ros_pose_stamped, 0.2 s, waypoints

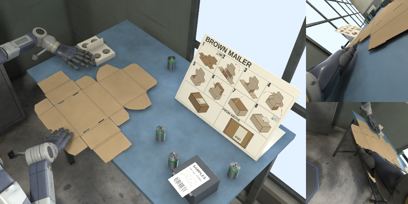R 312 -94 779, 5 5 -100, 66 75 7, 30, tips 56 104 74, 26 142 99, 4 155 101, -18 145 97, -40 123 85. L 653 263 765, 29 -40 -87, -28 83 -47, 28, tips 55 -104 75, 26 -139 102, 4 -154 102, -18 -145 97, -40 -123 85. Base. Camera 117 -858 1864, 45 50 -75, 74 -67 0
right_pose: {position: {x: 0.3117, y: -0.0943, z: 0.7787}, orientation: {x: 0.353, y: 0.935, z: 0.031, w: 0.013}}
right_gripper: {position: 0.0297}
right_thumb: {thumb_x: 0.0556, thumb_y: 0.1037, thumb_z: 0.0744}
right_index: {index_x: 0.0263, index_y: 0.1420, index_z: 0.0991}
right_middle: {middle_x: 0.0045, middle_y: 0.1548, middle_z: 0.1005}
right_ring: {ring_x: -0.0176, ring_y: 0.1451, ring_z: 0.0972}
right_little: {little_x: -0.0402, little_y: 0.1232, little_z: 0.0848}
left_pose: {position: {x: 0.6527, y: 0.2630, z: 0.7648}, orientation: {x: -0.175, y: 0.951, z: -0.228, w: 0.111}}
left_gripper: {position: 0.0277}
left_thumb: {thumb_x: 0.0551, thumb_y: -0.1037, thumb_z: 0.0747}
left_index: {index_x: 0.0262, index_y: -0.1393, index_z: 0.1020}
left_middle: {middle_x: 0.0044, middle_y: -0.1535, middle_z: 0.1024}
left_ring: {ring_x: -0.0176, ring_y: -0.1450, ring_z: 0.0973}
left_little: {little_x: -0.0396, little_y: -0.1226, little_z: 0.0853}
base: {forward: 0.0000, left: 0.0000, turn_left: 0.000}

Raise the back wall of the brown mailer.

right_pose: {position: {x: 0.3131, y: -0.0949, z: 0.7704}, orientation: {x: 0.354, y: 0.935, z: 0.029, w: 0.012}}
right_gripper: {position: 0.0300}
right_thumb: {thumb_x: 0.0556, thumb_y: 0.1036, thumb_z: 0.0744}
right_index: {index_x: 0.0266, index_y: 0.1446, index_z: 0.0954}
right_middle: {middle_x: 0.0045, middle_y: 0.1538, middle_z: 0.1005}
right_little: {little_x: -0.0403, little_y: 0.1232, little_z: 0.0848}
left_pose: {position: {x: 0.6520, y: 0.2637, z: 0.7644}, orientation: {x: -0.174, y: 0.953, z: -0.224, w: 0.110}}
left_gripper: {position: 0.0286}
left_thumb: {thumb_x: 0.0556, thumb_y: -0.1038, thumb_z: 0.0739}
left_index: {index_x: 0.0272, index_y: -0.1438, index_z: 0.0963}
left_middle: {middle_x: 0.0045, middle_y: -0.1537, middle_z: 0.1025}
left_little: {little_x: -0.0392, little_y: -0.1232, little_z: 0.0851}
